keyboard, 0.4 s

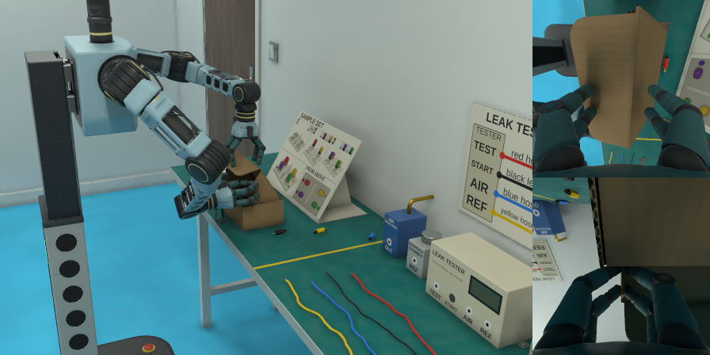R -32 700 1706, 91 -7 40, -41 0 91, 0, tips 19 -4 131, 19 8 131, -19 7 130, -19 -5 130. L -67 634 1798, -4 100 -2, 91 4 40, 70, tips 18 43 131, 19 -43 131, -19 -44 131, -19 43 131. Base. Camera 831, 0 36 93, 100 -1 0

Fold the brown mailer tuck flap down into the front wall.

L> d1 f6 w1 z2 middle 0 1 0
